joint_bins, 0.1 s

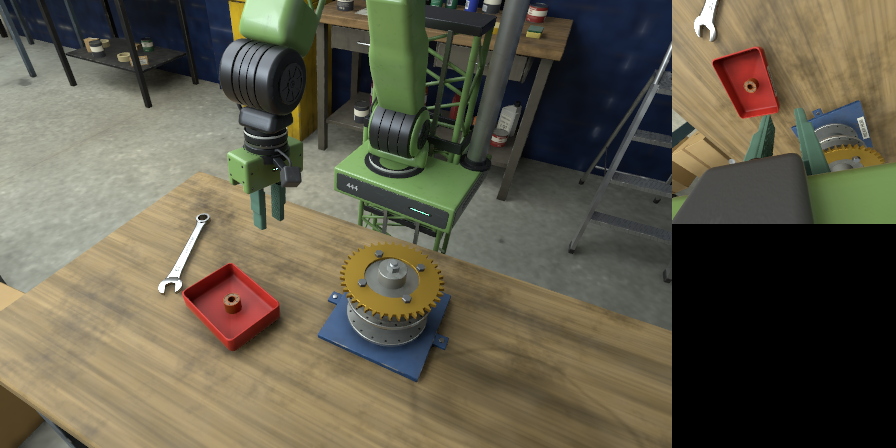R joints -2 15 127 1 31 103, 627 24 161, 10 1 -100, -98 19 -10, 27. Torso joints 547. Camera 1029 404 617, -65 -40 -64, -54 84 1

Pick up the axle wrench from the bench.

130 128 130 127 122 113 67 128
